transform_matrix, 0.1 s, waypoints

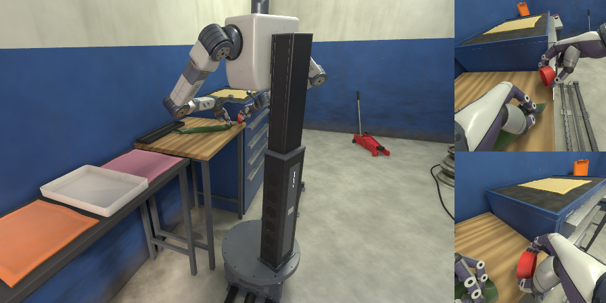R 420 -281 890, 40 49 -77, 78 -63 0, 52, tips 15 12 125, 24 79 125, 6 80 125, -10 43 56, -22 42 51. L 409 -167 878, -27 -32 -91, -77 63 0, 0, tips 13 -40 121, 24 -47 125, 6 -64 123, -10 -43 56, -22 -42 51. Base. Camera -636 848 1343, 66 -63 -41, -70 -72 -3
right matrix: 0.485 0.777 0.402 0.420 0.601 -0.630 0.492 -0.281 0.635 0.003 -0.772 0.890; gripper: 0.052; thumb: 0.015 0.012 0.125; index: 0.024 0.079 0.125; middle: 0.006 0.080 0.125; ring: -0.010 0.043 0.056; little: -0.022 0.042 0.051
left matrix: -0.573 -0.774 -0.270 0.409 -0.702 0.633 -0.325 -0.167 0.423 0.004 -0.906 0.878; gripper: 0.000; thumb: 0.013 -0.040 0.121; index: 0.024 -0.047 0.125; middle: 0.006 -0.064 0.123; ring: -0.010 -0.043 0.056; little: -0.022 -0.042 0.051
base: 0.000 0.000 0.000

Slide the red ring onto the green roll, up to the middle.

right matrix: 0.485 0.776 0.402 0.383 0.601 -0.630 0.492 -0.255 0.636 0.003 -0.772 0.883; gripper: 0.037; thumb: 0.016 0.035 0.121; index: 0.023 0.069 0.124; middle: 0.006 0.069 0.123
left matrix: -0.573 -0.774 -0.270 0.409 -0.703 0.633 -0.324 -0.167 0.422 0.004 -0.907 0.877; thumb: 0.016 -0.045 0.120; index: 0.021 -0.040 0.121; little: -0.021 -0.041 0.051
base: 0.000 0.000 -0.001
